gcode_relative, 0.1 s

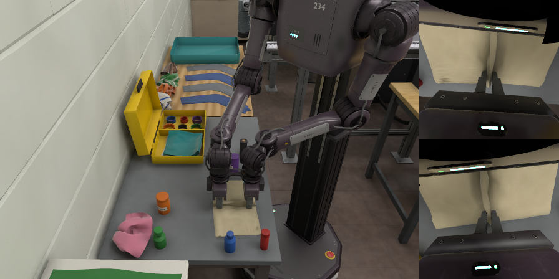R 456 -27 14, 1 0 -100, 65 76 0, 10. L 375 41 14, 0 0 -100, -65 -76 0, 11. Base. Camera 996 616 905, -50 -64 -59, -78 62 -2

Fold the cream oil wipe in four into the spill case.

T1 G91 G1 X-0.7 Y0.2 Z4.9 A0.0 B0.0 C0.0 S5.0
T2 G91 G1 X0.2 Y0.0 Z5.0 A0.0 B0.0 C0.0 S6.3
